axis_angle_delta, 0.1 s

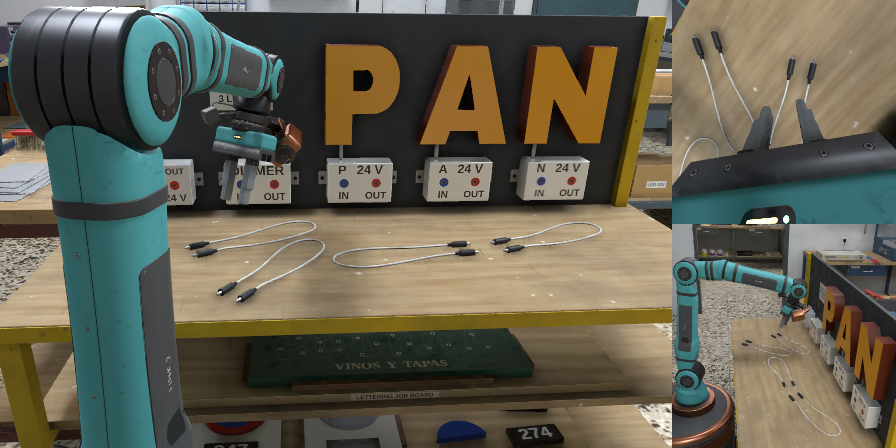R 524 -221 103, -20 28 -94, 82 57 0, 32. Camera -458 -14 440, 86 -36 -37, -38 -92 1

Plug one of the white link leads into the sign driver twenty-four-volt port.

position: 1.3 4.6 -1.3; rotation: 0.40 0.20 -0.89 19.1
